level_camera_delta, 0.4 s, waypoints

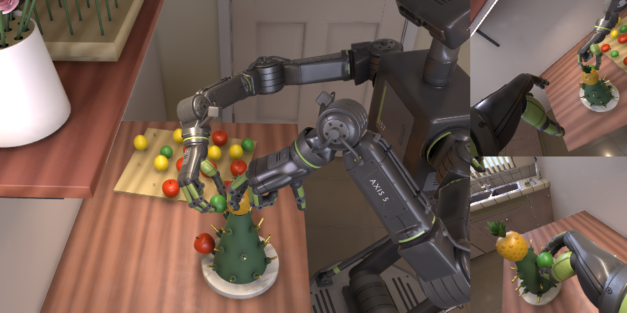R -58 827 781, 56 71 -42, -65 6 -76, 28, tips 16 22 124, 24 66 126, 5 64 125, -10 43 56, -22 42 51. L 50 653 614, 0 100 0, 100 0 -10, 96, tips 15 11 123, 24 -105 124, 6 -105 125, -10 -40 66, -21 -39 60. Base. Camera 1015, -1 66 75, 100 2 0

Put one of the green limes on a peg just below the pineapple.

R503504498500500500485t501520495i498490497m500490496r500500500l500500500 L500500500500500500500t500501500i500500500m500500500r500500500l500500500 B500500500
